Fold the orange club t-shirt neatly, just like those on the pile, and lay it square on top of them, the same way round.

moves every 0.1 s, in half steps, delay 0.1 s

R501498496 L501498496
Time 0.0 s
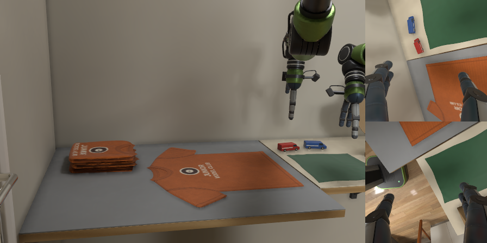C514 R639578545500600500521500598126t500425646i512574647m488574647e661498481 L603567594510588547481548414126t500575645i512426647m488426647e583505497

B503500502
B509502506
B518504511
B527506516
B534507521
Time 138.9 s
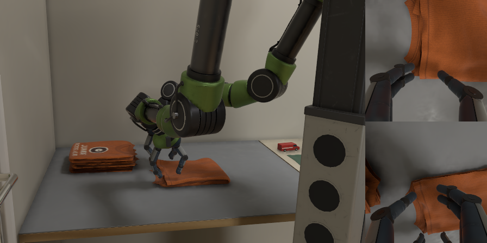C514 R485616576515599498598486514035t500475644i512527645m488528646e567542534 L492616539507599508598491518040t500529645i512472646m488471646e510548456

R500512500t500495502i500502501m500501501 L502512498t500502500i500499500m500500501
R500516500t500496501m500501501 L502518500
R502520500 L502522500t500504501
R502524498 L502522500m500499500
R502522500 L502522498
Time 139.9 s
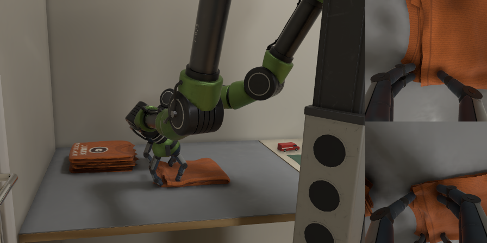C514 R485623576515599498598485514041t500470645i512529646m488529647e565541535 L492623539507599508598491518042t500530645i512471646m488471647e509548457

L502502498
Lm500499500
Lt500499500
hold
Rt500499501
Ri500501501m500501500
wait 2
Rt500498500 Lm500499500
hold
R504504499 L502504498
R504506499t500502500i500498500m500498500 L502506500500500500500t500498500i500501500m500501500
R506506499t500506499i500495499m500496499 L504506499t500493498i500505499m500505499
R508506498500500498500t500510498i500492498m500492499 L506504499t500487496i500509498m500510498
R508504500t500512497i500489498m500490498 L506504499500500498500t500481494i500514497m500514497
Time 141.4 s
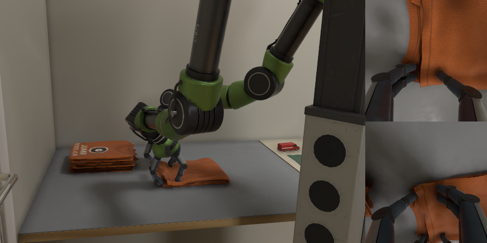C514 R485624576515599498598485514033t500476644i512526646m488526646e565541535 L492624539508599508598491518032t500525644i512475645m488476645e509548457

R508504500t500512497i500489498m500490498 L506504499t500483495i500513497m500513497
R506502501502500498500t500507499 L506502501t500489498
R508502498t500503500 L508502500502500498500t500496501i500505500m500505500
R508502498502500498500t500500501i500497500m500498500 Lt500501502i500501501m500501501
R508502498t500499501 L508502498t500502502i500500501
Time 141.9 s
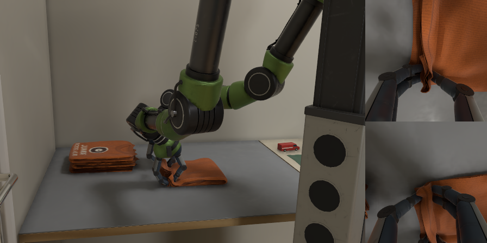C514 R487624576517599499598484514017t500484643i512518645m488519645e565541535 L493624540509599509598489518010t500512641i512485644m488485644e509548457

R508504500499500496500t500497501i500500501m500500501 L508502498500500498500t500505502i500498501m500498501
R510504500t500497501i500502501m500503501 L508502498499500496500t500508504i500496502m500496502
R510504500499500496500t500501500i500500501m500500501 L508502498t500508504i500496502m500495502
R510504500501500496500t500506499i500497500m500497500 L508504500501500496500t500504502i500499501m500499501
R510504500t500511496i500493498m500493498 L510504500t500498500i500503500m500503500
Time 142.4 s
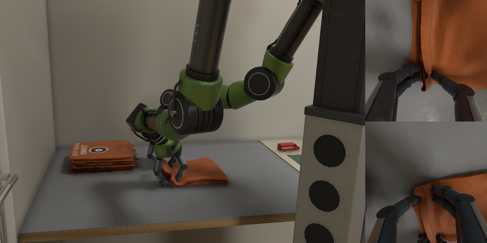C514 R488624576519598499597481514018t500483644i512518646m488518645e565541536 L494623540511599509598487518018t500517644i512482646m488482646e509548458

R510504500501500496500t500515494i500489496m500489496 L508506500501500496500t500494498i500506498m500506498
R510504500t500512495i500490497m500490497 L508506498t500493498i500507498m500506498
R508502500501500496500t500510496i500490497m500491497 L508504498501500496500t500492497i500508498m500507498
R508502500501500496500m500492498 L508504498501500496500
R508504500501500496500t500514494i500488496m500489496 L508504498t500489496i500509497m500510497
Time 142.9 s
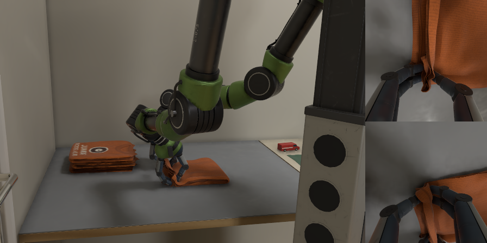C514 R489624577522598500597479514007t500490642i512514644m488514644e565541535 L496624540514598510597484518008t500512642i512487645m488487645e509548458

R510504500501500496500i500488496m500488496 L508504498499500496500
R510504500501500496500t500516493i500486495m500487496 L508504500499500496500t500486494i500512495m500512496
R510504500501500496500t500516492i500485494m500486495 L508504500501500496500
R510504500501500494500t500517492 L508504500501500496500t500484492i500515494m500514494
R510504500i500485494 L508504500501500494500t500483492m500515494
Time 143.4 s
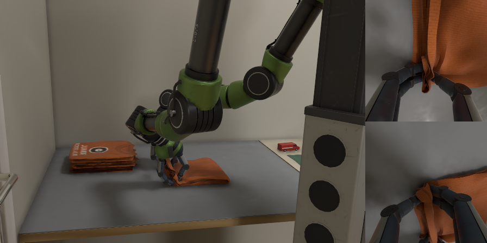C514 R490624577525597500596475514006t500491642i512513645m488513644e564541536 L497624540517598510597481518004t500510642i512488645m488489645e509547458

L508504498i500515494
R506504501500500498500 Lt500483491
Rm500486494
hold
hold
hold
Li500515493
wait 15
R506498499 L504498499
R506492499500500502500 L504492499500500502500
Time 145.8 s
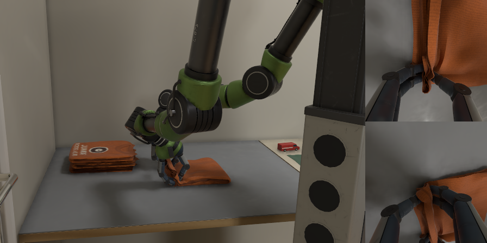C514 R491624577526596500596474514005t500491642i512513645m488513645e564540536 L498624540519598510596479518004t500509642i512488645m488489644e509547458

R504484499499500504500 L504484499501500504500
R504476499498500509500 L502476500501500506500i500515494
R502468500498500509500i500484494 L502468498502500508500
R502462500498500511500 L502464498502500510500
R500460500498500511500 L502460498502500510500
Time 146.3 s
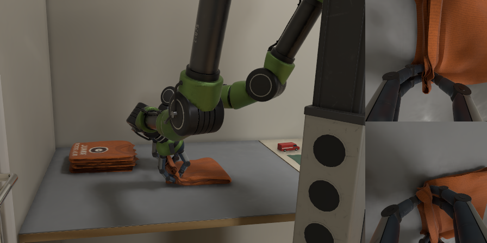C514 R491620577522597499597478514005t500491642i512513645m488513645e568542534 L498620540516598511597483518003t500509642i512489645m488489645e510548455

R502460500496500511500m500485494 L502460500502500510500m500515493
R500460500496500511500 L500460498502500508500
R500460500496500511500t500517491 L500462500502498508500
R502464500498500511500 L500462500502498508500
R502466500498500509500 L502466498500500508500
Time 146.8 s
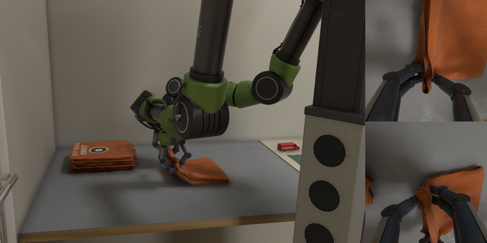C514 R491612577515599497598486514005t500491642i512513645m488513645e571544533 L497612540510599512598488518003t500509642i512489645m488489645e512549453

R502472500499500506500 L502474498499500506500
R500480498499500506500 L502480498501500504500
R500488498
L502494500500500502500
R502496500
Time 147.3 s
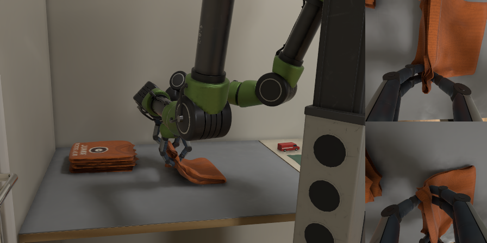C514 R491607577510599497599491514005t500491642i512513645m488513645e574545532 L497607540505599513598492518003t500509642i512489645m488489645e513549451

R502498500
hold
hold
R502490500498500502500 L502490498500500502500
R502480500499500504500 L502480498501500504500
R502468500499500506500 L502468498501500506500
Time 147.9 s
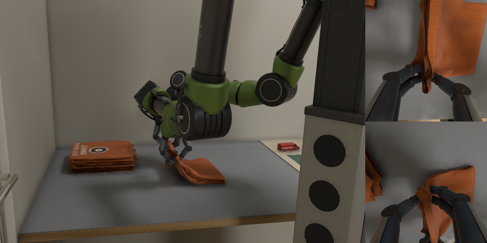C514 R491606577509600496599492514005t500491642i512513645m488513645e574545532 L497606540504599513598493518003t500509642i512489645m488489645e513549451

R500460500498500509500 L500460500502500508500
R500450502498500511500 L500452502503498512500
R499444504497500513500 L499444504503498514500
R499442504497500515500 L497442505503498514500
R497442507497500515500 L497442507503500512500
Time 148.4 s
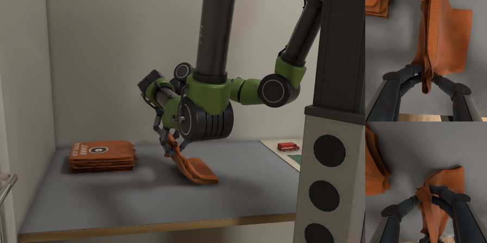C514 R490598578503600495599498514005t500491642i512513645m488513645e576546531 L497598541498599514598499519003t500509642i512489645m488489645e514549450

R496442509497500513500 L495442507501500512500
R494442510497500513500 L496444509501500514500
R494444510497500513500 L494444510501498514500
R494446512497500513500 L494446512501498514500
R492446512497500515500 L492446512501498514500i500515493
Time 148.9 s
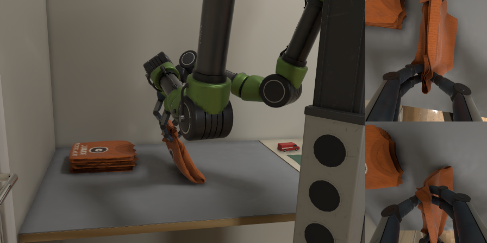C514 R489585580491599493598510514005t500491642i512512645m488513645e577546532 L495585543487598516598510519003t500509642i512489645m488489645e514549452

R491446512499500515500 L491446512501500514500
R487446515499500515500 L487446513501500514500
R483446516499500515500 L483446516501500514500
R478444519499502515500 L478446519501500514500
R474446522499502515500 L474446522501498514500
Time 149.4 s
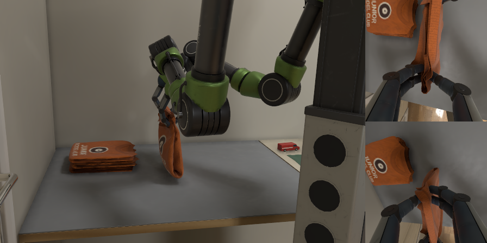C514 R486575583482598492597519514004t500491642i512512645m488513645e576545534 L493575546478596516596519520002t500509642i512489645m488489645e513548457

R473448525499502515500 L473448525499498515500
R471454527501500514500 L471452525499498515500
R469460528501500514500 L471460527499500513500
R469468528501500512500 L469468528501500512500
R470474529500500510500 L470476529500500510500
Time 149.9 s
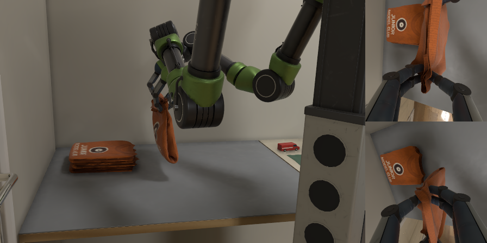C514 R480564589472596492595529513004t500491642i512512645m488513645e572543539 L486564552468593516594528521002t500508641i512489645m488489645e511546465

R468480532502502508500 L468482530500500508500t500484492
R467484534502502508500 L467484534499500506500
R467488536501502506500 L465488537499500506500
R466490539501500506500 L464488539499500504500
R464490541501500506500 L464490541499500504500
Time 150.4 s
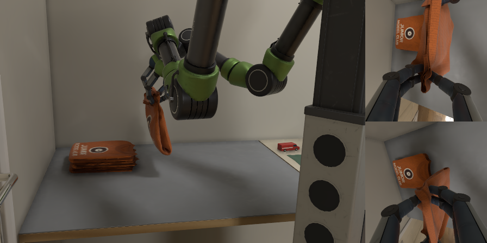C514 R473560596466594493593535513004t500491642i512512645m488513645e568539545 L479560559463591516592534520002t500508641i512489645m488489645e508543473

R466492541 L466492541
R470494538 L469494536498500502500
R474496529 L474496531498500502500
R480496521500500502500 L481496523
R488496511
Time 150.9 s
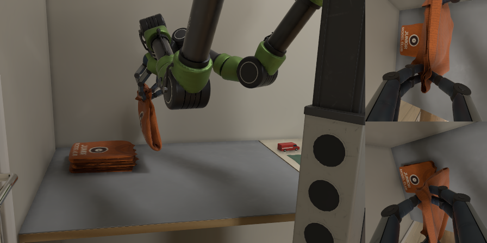C514 R465559605464593493592537513004t500491642i512512645m488513645e561533552 L471559568461591514591536520002t500508641i512489645m488489645e504537483

hold
L500498498
hold
hold
hold
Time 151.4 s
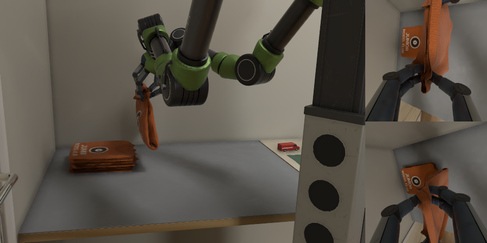C514 R464559606463593493592537513004t500491642i512512645m488513645e561533552 L470559570460591514591537520002t500508641i512489645m488489645e503537483

hold
hold
hold
hold
hold
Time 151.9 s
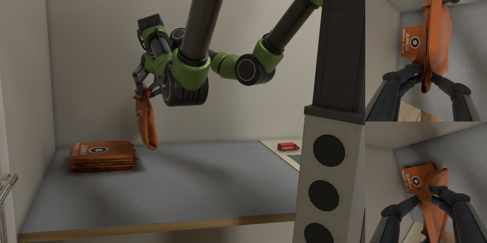C514 R464559606463593493592537513004t500491642i512512645m488513645e561533552 L470559570460591514591537520002t500508641i512489645m488489645e503537483

hold
hold
B503503500
B510511500
R498498498 B519522500
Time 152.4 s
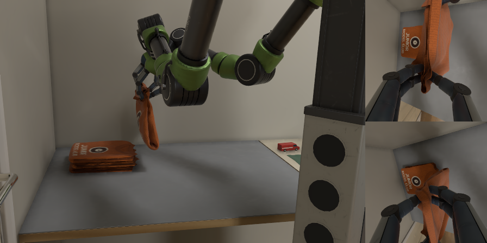C514 R463559606463593493592538513004t500491642i512512645m488513645e558533552 L470559570460591514591537520002t500508641i512489645m488489645e501537483

B527532500
L485502495 B534540500
B538544500
B539545500
B537543500
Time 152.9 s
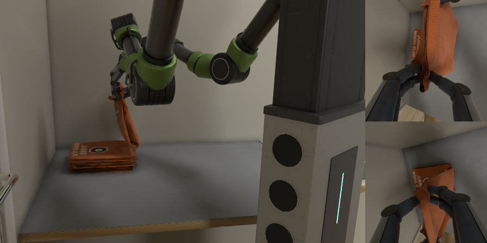C514 R435559605463593493592537513004t500491642i512512645m488513645e529532551 L442559568461591514591536520002t500508641i512489645m488489645e472537482

B533538500
B526530500
B518521500
B509510500
hold
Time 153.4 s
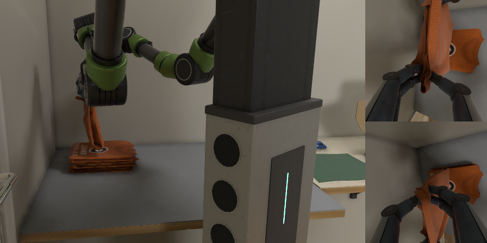C514 R413559604464593493592537513004t500491642i512512645m488513645e511533550 L419559567461591514591536520002t500508641i512489645m488489645e453537481

hold
hold
hold
hold
hold
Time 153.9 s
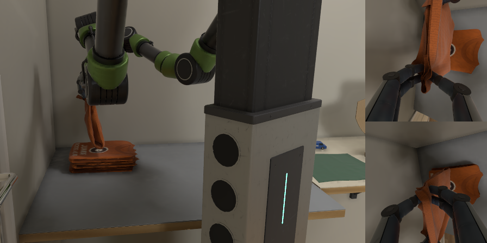C514 R415559604463593493592538513004t500491642i512512645m488513645e511532550 L421559568460591514591537520002t500508641i512489645m488489645e454537481

hold
hold
hold
hold
hold
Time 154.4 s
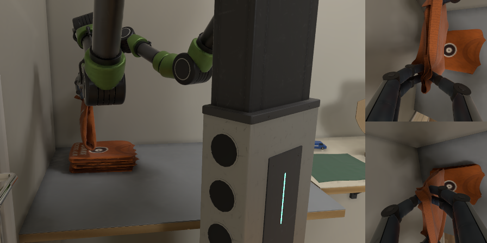C514 R414559604463593493592537513004t500491642i512512645m488513645e511533550 L421559567460591514591537520002t500508641i512489645m488489645e453537481

hold
hold
hold
hold
hold
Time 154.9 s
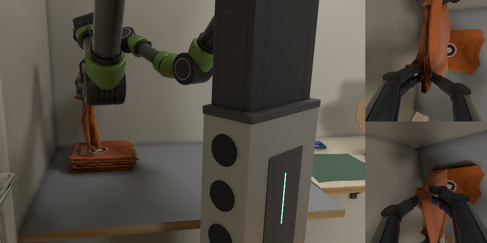C514 R414559604463593493592537513004t500491642i512512645m488513645e511533550 L420559567460591514591537520002t500508641i512489645m488489645e453537481

hold
hold
hold
hold
hold
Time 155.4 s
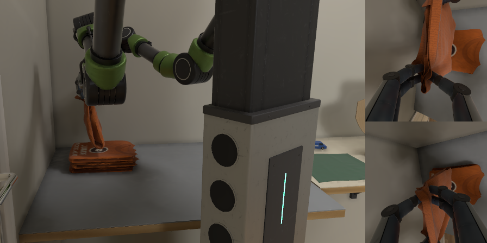C514 R414559604463593493592537513004t500491642i512512645m488513645e511533550 L421559567460591514591537520002t500508641i512489645m488489645e453537481

hold
hold
hold
hold
hold
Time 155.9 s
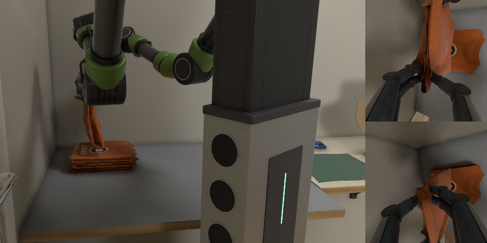C514 R414559604463593493592537513004t500491642i512512645m488513645e511533550 L420559567460591514591537520002t500508641i512489645m488489645e453537481

hold
hold
hold
hold
hold
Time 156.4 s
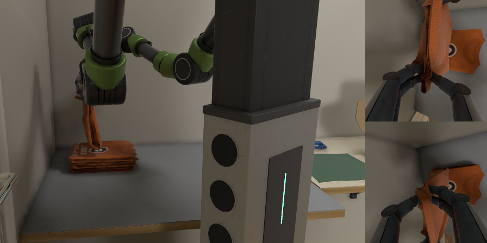C514 R414559604463593493592537513004t500491642i512512645m488513645e511533550 L420559567460591514591537520002t500508641i512489645m488489645e453537481

hold
hold
hold
hold
hold
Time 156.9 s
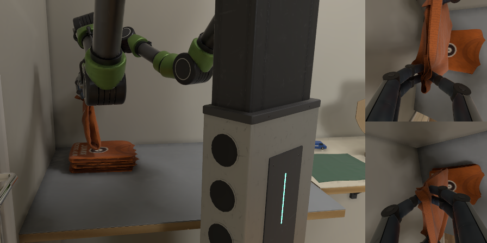C514 R414559604463593493592537513004t500491642i512512645m488513645e511533550 L420559567460591514591537520002t500508641i512489645m488489645e453537481

hold
hold
hold
hold
hold
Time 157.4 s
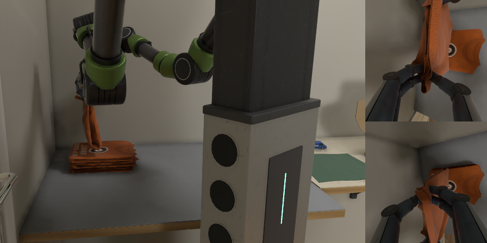C514 R414559604463593493592537513004t500491642i512512645m488513645e511533550 L420559567460591514591537520002t500508641i512489645m488489645e453537481

R497498495500500502500 L497498495500500502500
R490498494499500504500 L490498494499500504500
R482498492499498506500 L482498492499500506500
R473498492498498509500 L473498490498500509500
R467498489498498511500 L467500489498500511500
